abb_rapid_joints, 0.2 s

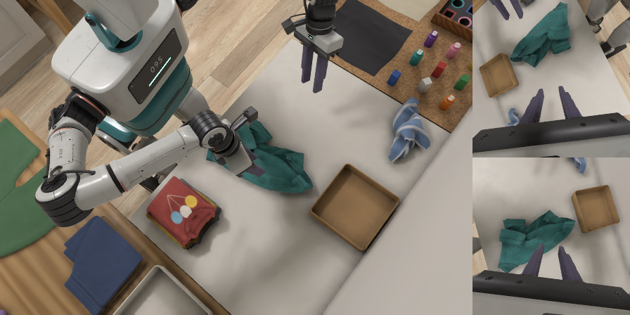R joints 128 31 -113 104 -69 66 9, 485 -75 134, 27 19 -94, 83 -54 13, 37. L joints 105 49 -82 93 -72 91 -69, 503 198 159, 13 -30 -95, -88 40 -25, 40. Torso joints 218. Base. Camera 692 -330 1065, -26 25 -93, 85 52 -10
T_ROB_R: MoveAbsJ [128.4,31.0,-112.6,103.8,-68.6,65.9,8.9], vmax, fine, tool0;
T_ROB_R: g_MoveTo 37.3;
T_ROB_L: MoveAbsJ [105.0,49.4,-81.6,92.8,-72.4,91.2,-68.6], vmax, fine, tool0;
T_ROB_L: g_MoveTo 39.5;
Set_torso [218.3];
Set_base [0.0,0.0,0.0];

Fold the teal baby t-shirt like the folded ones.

T_ROB_R: MoveAbsJ [127.8,32.5,-111.0,106.5,-69.1,66.2,1.9], vmax, fine, tool0;
T_ROB_L: MoveAbsJ [104.8,49.4,-81.2,94.6,-72.5,92.0,-72.5], vmax, fine, tool0;
Set_base [-0.1,0.0,0.0];
